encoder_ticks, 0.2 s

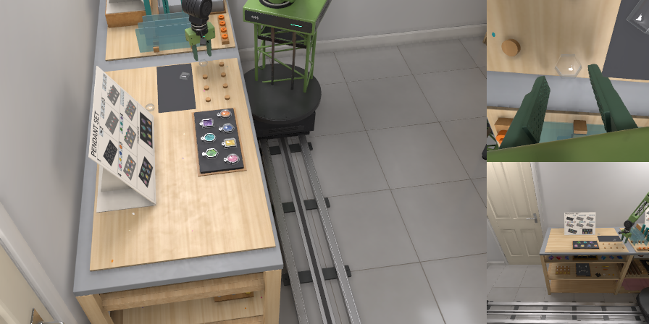R joints 13 29 131 0 20 118, 622 -129 46, 0 0 -100, 75 -66 0, 49. Torso joints 603. Base. Camera 2161 704 1359, -61 -26 -75, -37 93 -3
2195,2379,3537,2047,2279,3395,49,603,0,0,2048

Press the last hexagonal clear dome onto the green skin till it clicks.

2194,2380,3536,2045,2278,3250,49,603,0,0,2048
